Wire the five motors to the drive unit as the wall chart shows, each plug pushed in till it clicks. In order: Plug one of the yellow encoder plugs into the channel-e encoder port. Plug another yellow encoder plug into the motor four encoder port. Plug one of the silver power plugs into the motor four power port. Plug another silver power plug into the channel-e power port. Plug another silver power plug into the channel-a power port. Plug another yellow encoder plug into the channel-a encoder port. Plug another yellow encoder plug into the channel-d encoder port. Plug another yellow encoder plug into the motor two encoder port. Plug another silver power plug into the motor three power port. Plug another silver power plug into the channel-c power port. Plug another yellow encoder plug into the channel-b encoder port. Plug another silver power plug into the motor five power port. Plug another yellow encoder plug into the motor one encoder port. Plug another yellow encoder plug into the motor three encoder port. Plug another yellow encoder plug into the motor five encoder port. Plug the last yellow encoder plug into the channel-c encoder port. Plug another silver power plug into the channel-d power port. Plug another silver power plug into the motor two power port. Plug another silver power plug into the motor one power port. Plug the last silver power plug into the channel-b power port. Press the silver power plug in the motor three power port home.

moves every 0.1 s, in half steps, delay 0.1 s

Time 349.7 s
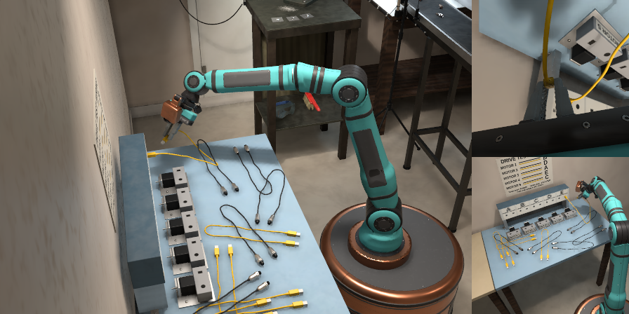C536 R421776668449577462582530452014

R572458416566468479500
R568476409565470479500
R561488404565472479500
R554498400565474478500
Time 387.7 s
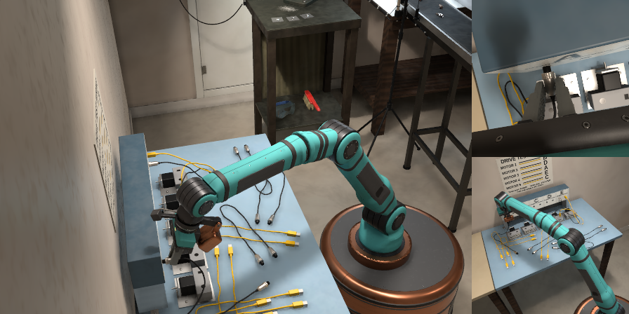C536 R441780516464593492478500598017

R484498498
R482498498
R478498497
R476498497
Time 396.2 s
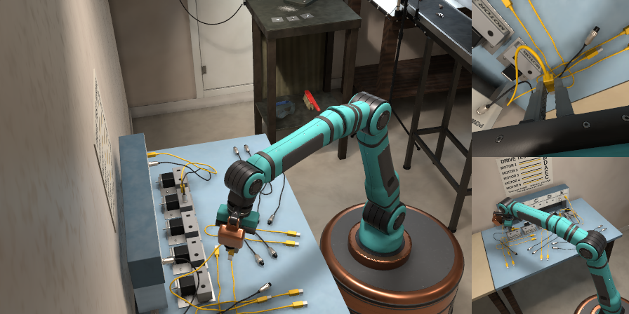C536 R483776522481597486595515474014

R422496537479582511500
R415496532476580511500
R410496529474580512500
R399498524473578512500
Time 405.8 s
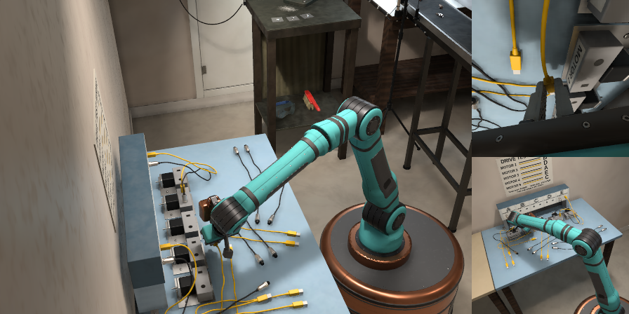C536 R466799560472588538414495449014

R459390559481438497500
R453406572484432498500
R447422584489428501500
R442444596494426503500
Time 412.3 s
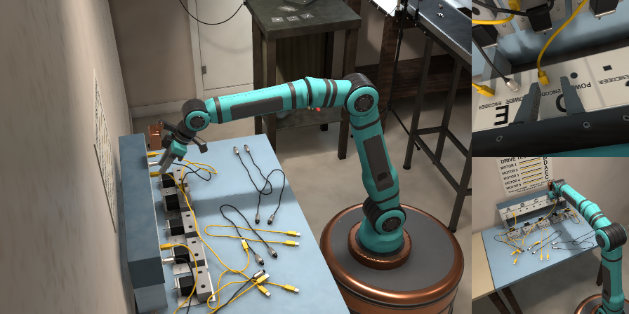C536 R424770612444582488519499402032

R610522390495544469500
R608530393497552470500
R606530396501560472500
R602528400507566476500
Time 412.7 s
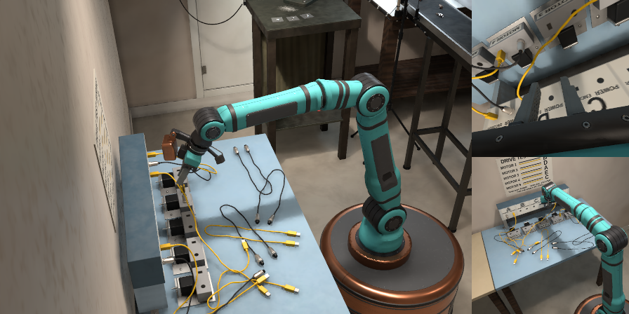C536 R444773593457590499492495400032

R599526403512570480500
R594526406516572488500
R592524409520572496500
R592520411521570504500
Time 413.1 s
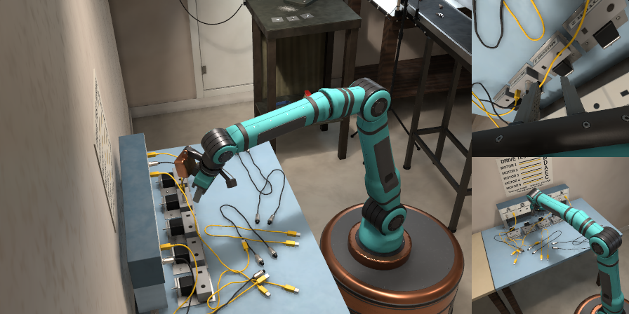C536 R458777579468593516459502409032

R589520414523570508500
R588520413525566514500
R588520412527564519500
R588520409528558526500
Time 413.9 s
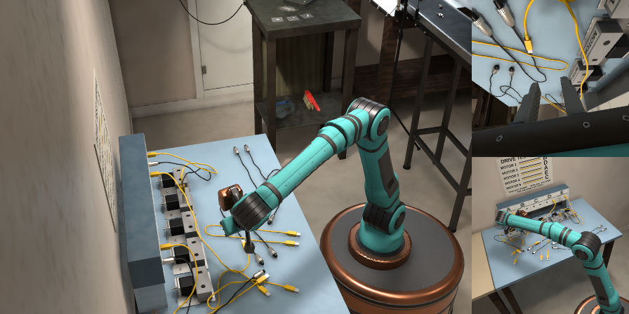C536 R486784549477578559409504459032

R562554456522518515500
R534556487518512504500
R517544505513506500500
R505528512507504496500
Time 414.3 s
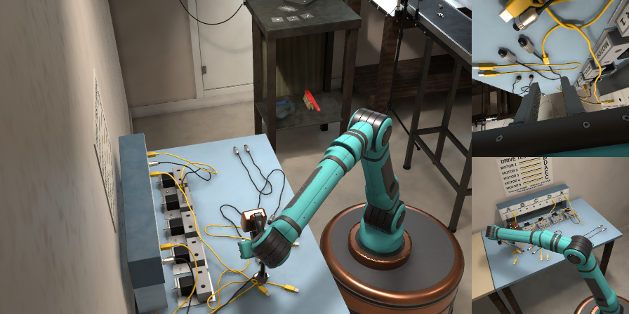C536 R498793540477566572404498471032

hold
hold
hold
hold
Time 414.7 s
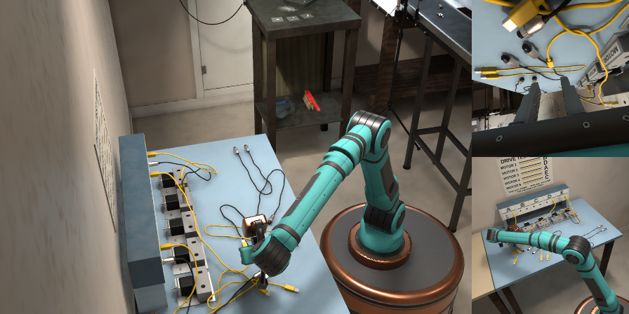C536 R498796541479564574404500472032

hold
hold
R501498504
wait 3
R497498510498504499500
R492500521498506499500
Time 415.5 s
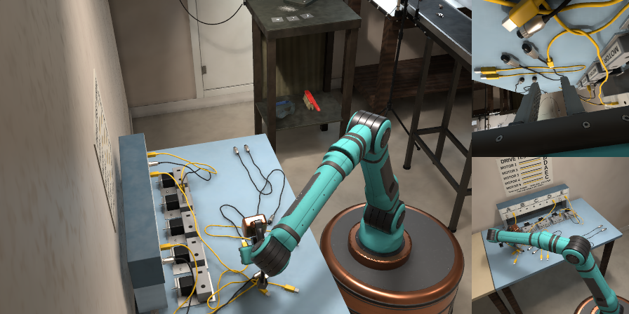C536 R498796541479564574404500472032

R488512536498508501500
R484526552
R481550572500506500500
R478564587500504500500
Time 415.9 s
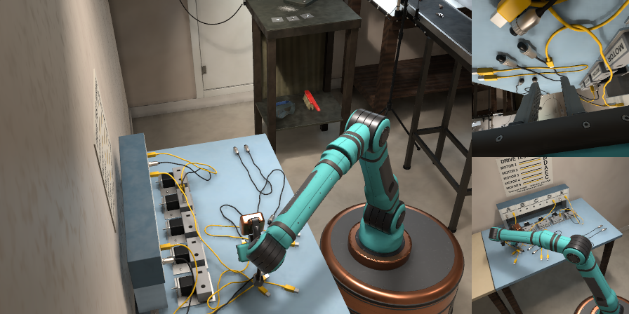C536 R496798545482565574403500476032

R483560576
R491540555
R495528538
R494528534
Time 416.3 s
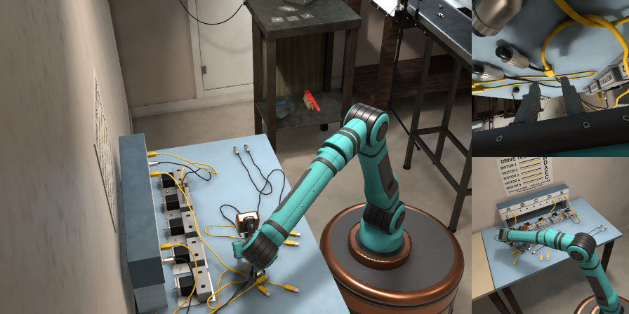C536 R493807557483565574403500478032

R492526533
R495522532
R497514522
R499508514498500500468
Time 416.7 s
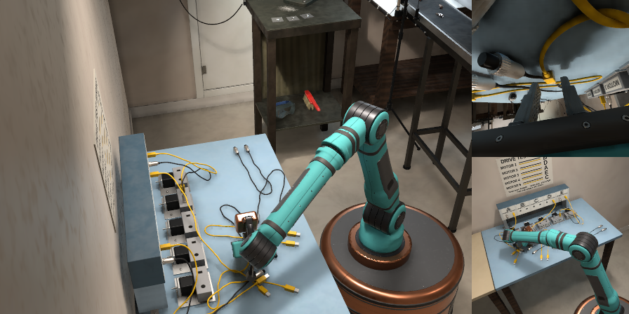C536 R492812562483565574403500477032

R500504508
hold
R501498504500500500500
hold
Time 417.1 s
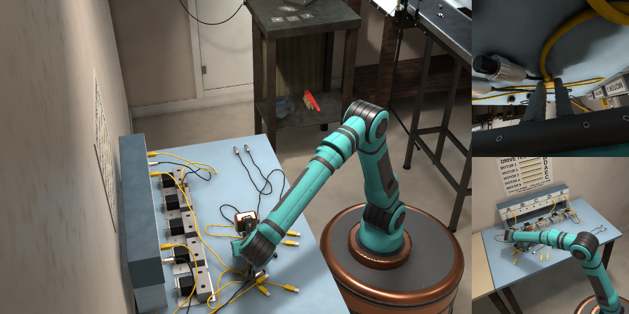C536 R492813564483565574403500477014

hold
R500486502498500501500
R498470501495500503500
R492446500483502502500
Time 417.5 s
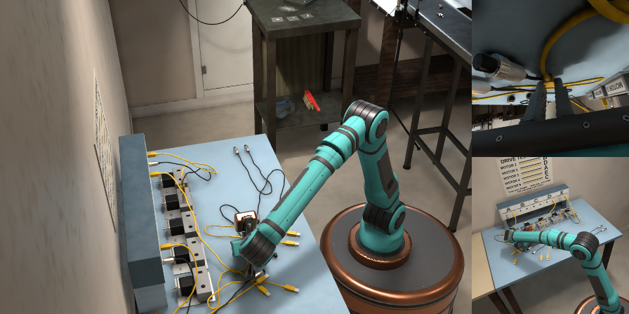C536 R491813564483566574403500478014

R485428501470504497500
R469428501455504490500
R452436502447506482500
R443450500439504477500
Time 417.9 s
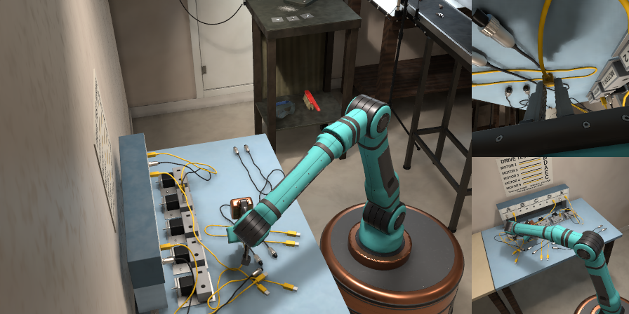C536 R488802564486577562402499480014

R437458499436502475500
R439462498431500476500
R440462496429498478500
R440460494428498482500
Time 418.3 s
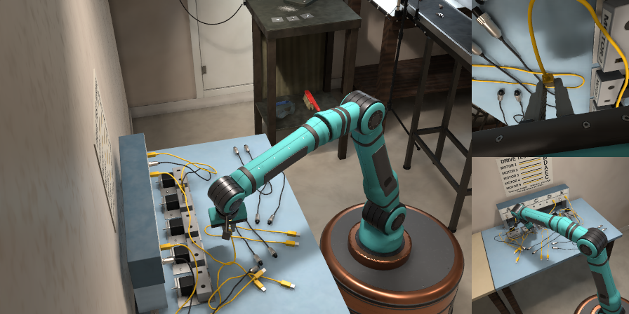C536 R478796563499595531402506480014

R438458495426498485500
R436456494424498490500
R431452496424498493500
R427448497422498498500
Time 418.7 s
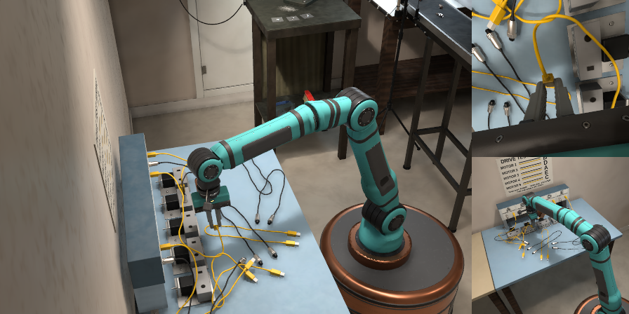C536 R468790562508599490403505476014

R422450497423500502500
R424476499428502500500
R432510499435506496500
R452550500455506491500
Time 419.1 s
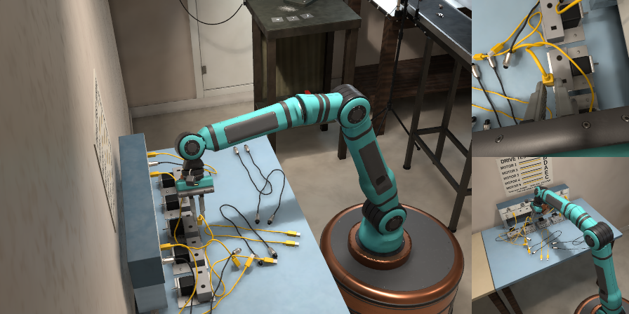C536 R454784561509585447403495476014

R473570500472504487500
R492566500488502489500
R500550500498500491500
R502530500
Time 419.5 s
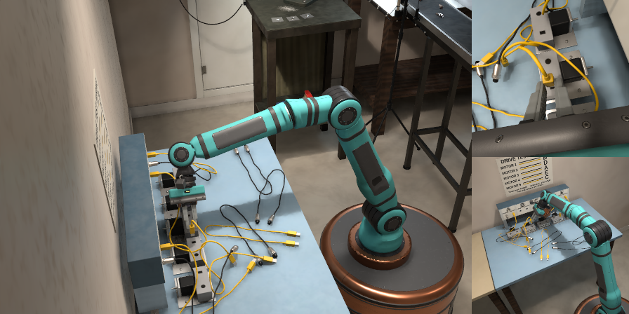C536 R451794561513577437402499478014

hold
hold
hold
hold
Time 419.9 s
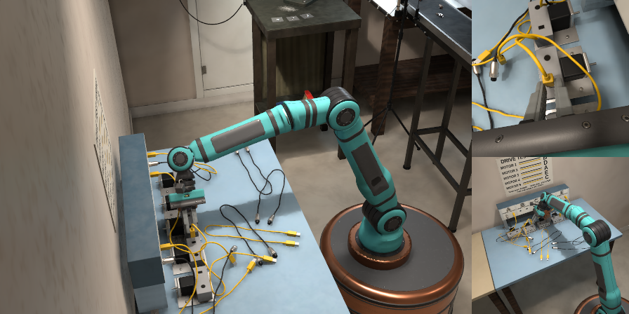C536 R451796561514577438402500478014

hold
hold
R504498499
hold
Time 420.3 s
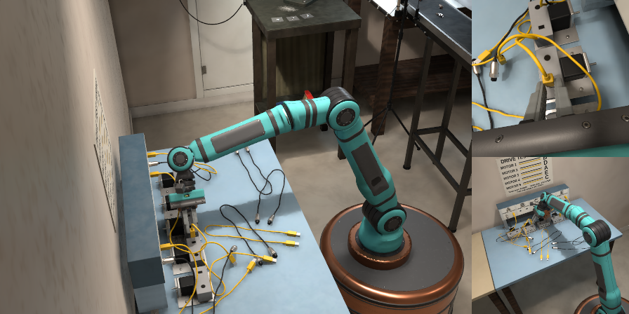C536 R451796561514577438402500478014

hold
hold
hold
R502500500
R500504500
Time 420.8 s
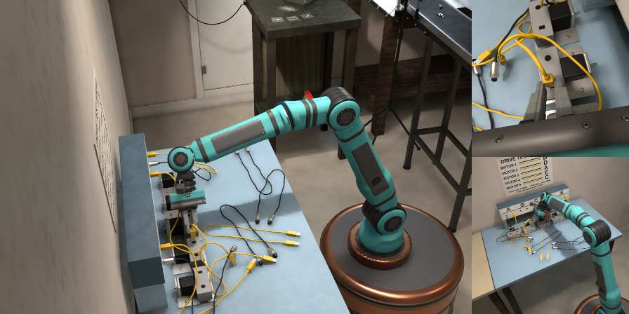C536 R451797561514577438402500478014

R500508500502500498500
R500512500
R502512500
R504512501
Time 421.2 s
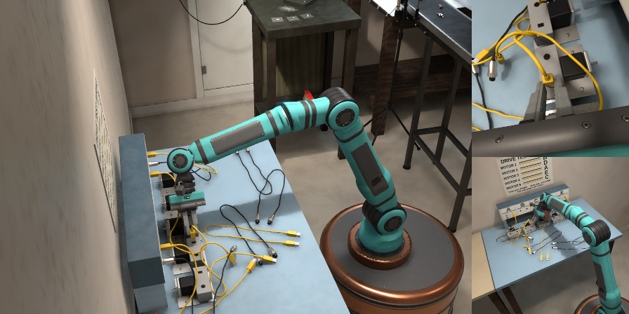C536 R451799561515578439402501478014

R504512501
R502512500
R502512500
R502514502
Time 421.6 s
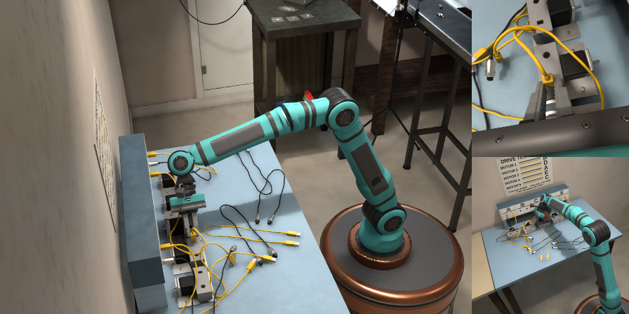C536 R451800561514578438402501478014

R502518502
R502518500
R502520500
R502522500
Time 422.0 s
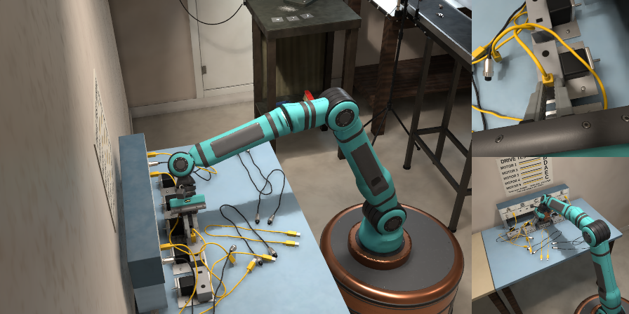C536 R451802561514577438402500478014

R502526500
R502528500
R504526501
R502498500500500500500
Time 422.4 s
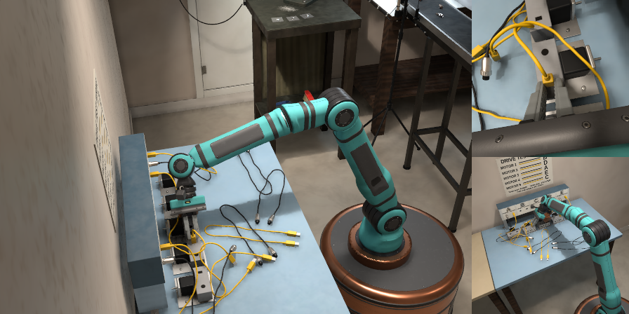C536 R451803561514576437402500478014

R502498500504500499500
hold
hold
hold
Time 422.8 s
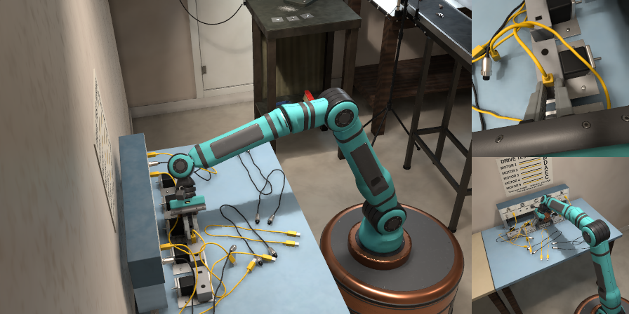C536 R451803561515577438402501478014

hold
R502498500502500500518
hold
R502498500
hold
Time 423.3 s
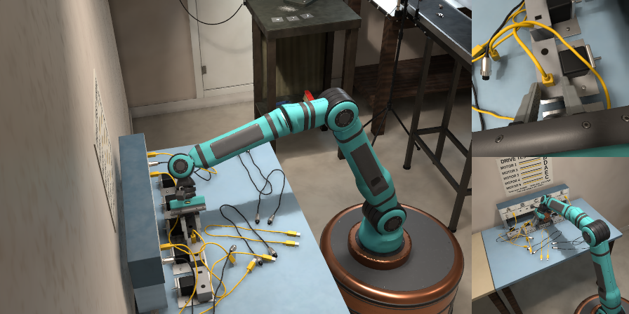C536 R451803561514577438402501478032

hold
R501488504500500502500
R500474510499502504500
R500444518503504505500
R502414527511506506500
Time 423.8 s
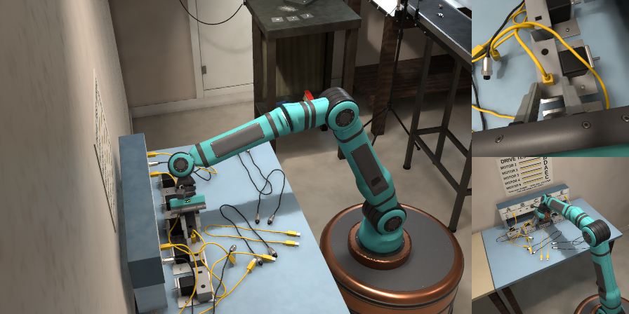C536 R450801562513578438402500479032

R520408512526506502500
R542424486542508492500
R561450461558510485500
R569470448566514484500
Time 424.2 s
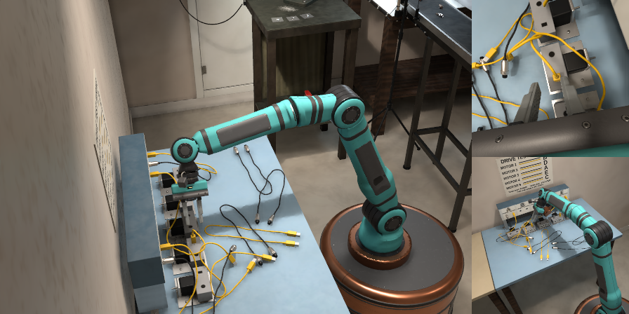C536 R454788563512586450402503482032

R567478448571518488500
R566482451572524492500
R563482450572528500500
R563482450572530506500
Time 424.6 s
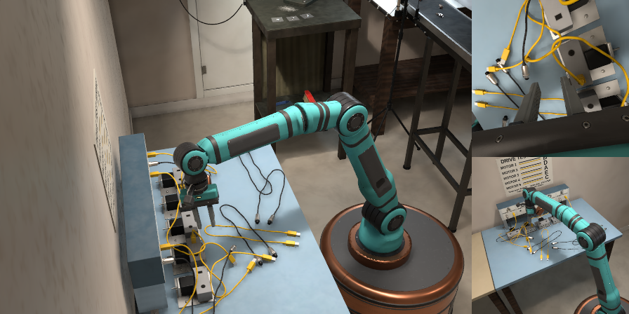C536 R464785555515598485401514497032

R564480448570532512500
R567482444565532516500
R560504457558526514500
R551532477548520508500
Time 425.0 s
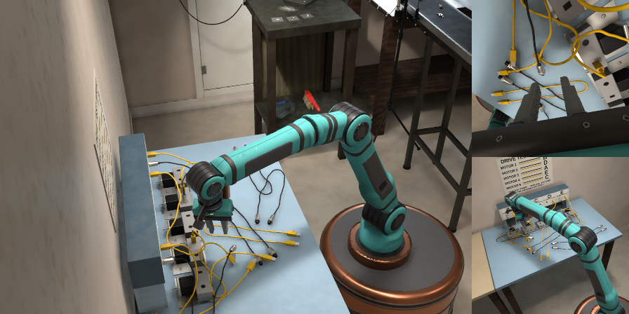C536 R475782546509597521402505519032

R533548499535512501500
R519546510519508495500
R509530510509504496500
hold
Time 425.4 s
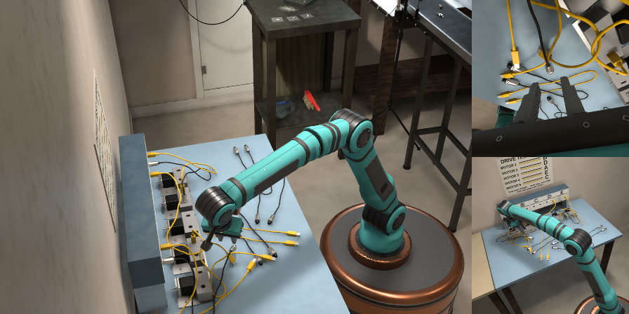C536 R480789545510592539404499526032

R504504505
hold
hold
hold
hold
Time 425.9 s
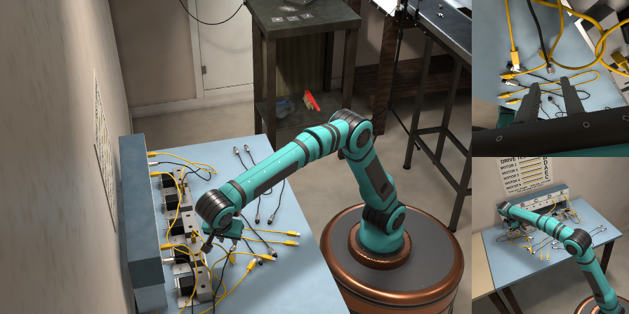C536 R480791545511591539404500527032

hold
R501496504
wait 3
R502500506
R502502508498498501500
R503510512
R504520515
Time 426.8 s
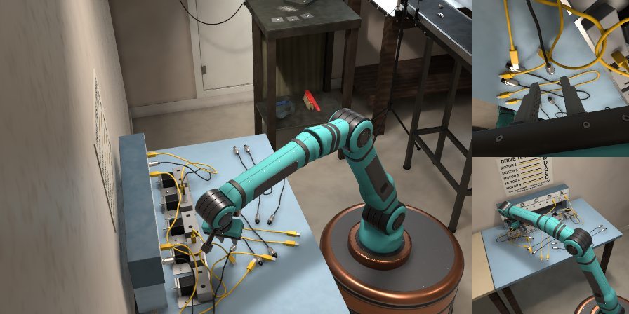C536 R480791546511591539404500526032

R506540521
R507556527
R507560527
R507554527
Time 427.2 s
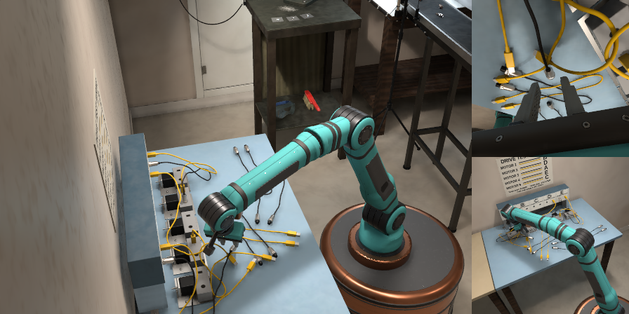C536 R481798549510592539403500526032

R506542521
R505532517
R505522511
R505514509500500500468
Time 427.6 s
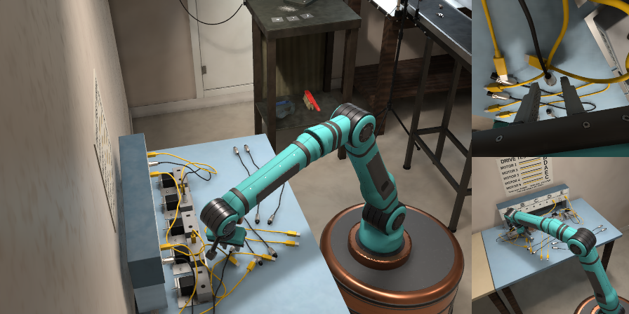C536 R482805552510592539403500526032

hold
hold
hold
hold
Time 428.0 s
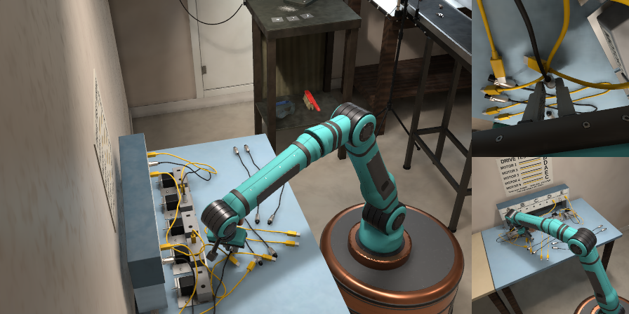C536 R482807553510592539403500526017

hold
R501484502497500503500
R501466504495500505500
R504436507484500510500
R509414512475502515500
R518398520462504521500
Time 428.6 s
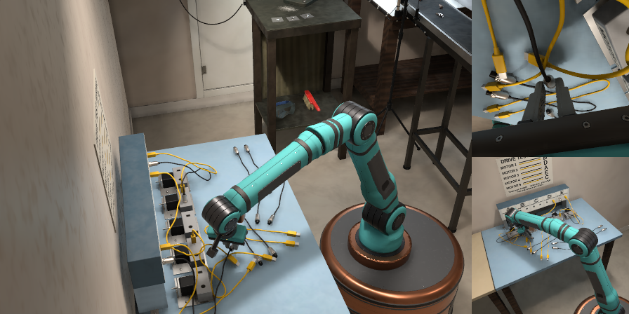C536 R482803553508593537403498526017

R522394529452506523500
R516402543445508526500
R504412555443512527500
R479434567442520529500
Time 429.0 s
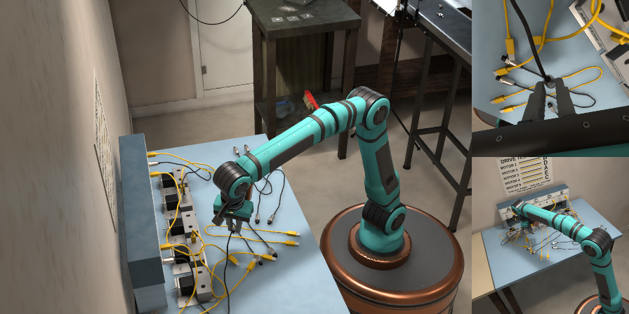C536 R485787557497599514405493530017

R453452573440526529500
R424472576440532529500
R403482572441536530500
R384488564444540530500
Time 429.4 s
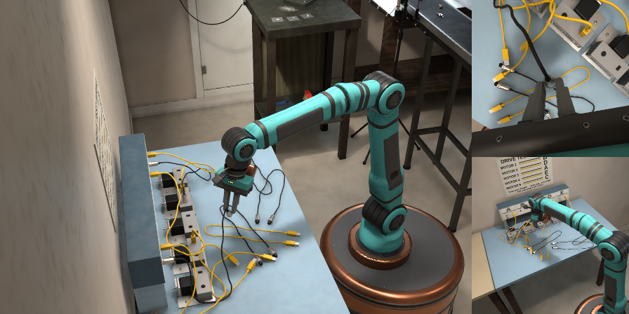C536 R477778569480596479412492547017

R371496553445540529500
R370522540452538525500
R379554528462534519500
R412580517475526508500
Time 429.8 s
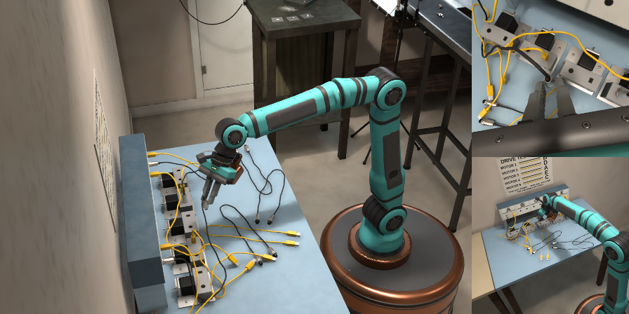C536 R460778576462583460423496564017

R447592511489516500500
R479578504497508494500
R494558503
R499532501501502496500
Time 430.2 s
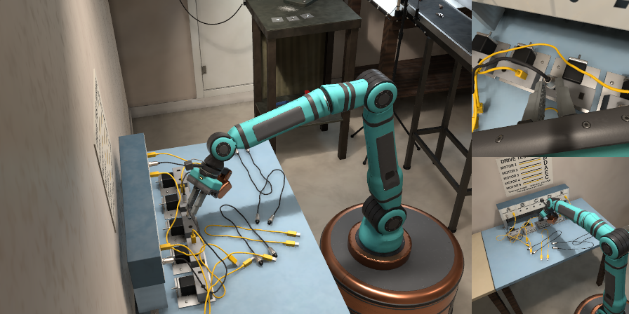C536 R448791578455578457431501573017

hold
hold
hold
hold
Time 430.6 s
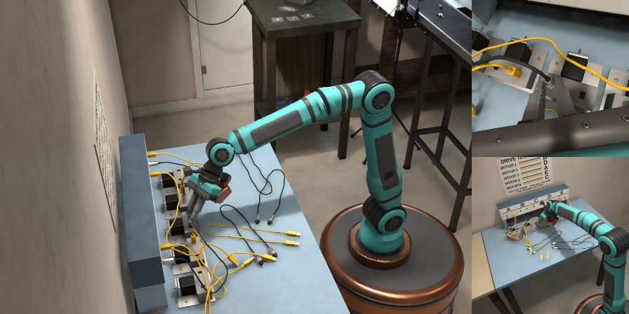C536 R448795579456579457432502573017

hold
hold
R503498500
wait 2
R503500500
R503504500
R503508500
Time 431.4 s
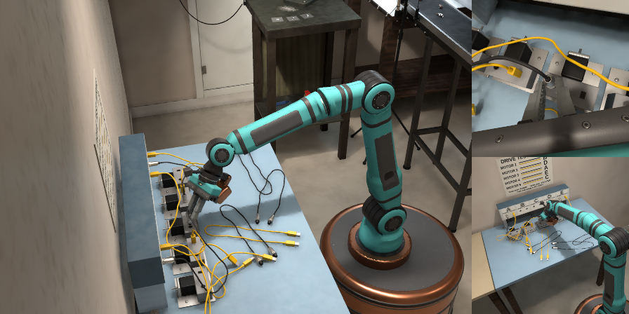C536 R448796578456579457432502573017

R503510500
R503512500
R503512500
R501512501
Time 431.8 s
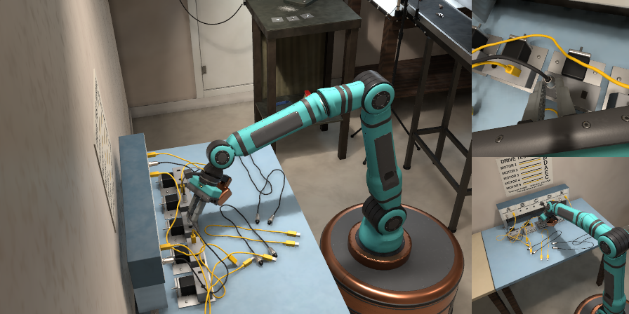C536 R448798578456579457432502573017

R501512501
R501512501
R503516500
R501518499
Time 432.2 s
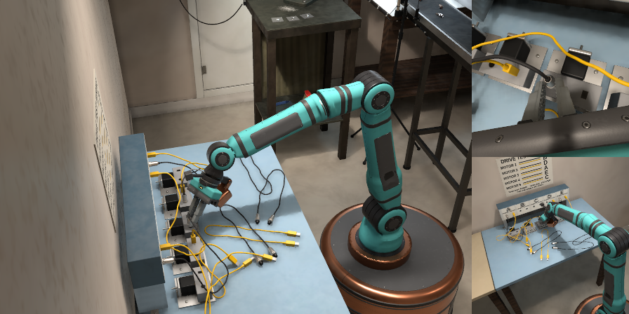C536 R448799578456579457432502573017

R501520499
R501522499
R501526499
R501528499
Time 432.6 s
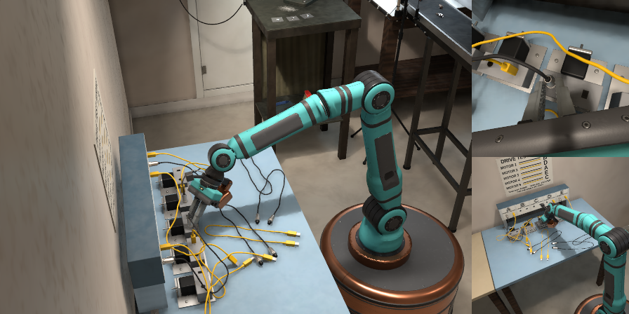C536 R448801578455578457432502574017

R501526499
R501530499
R501498499501500499500
hold
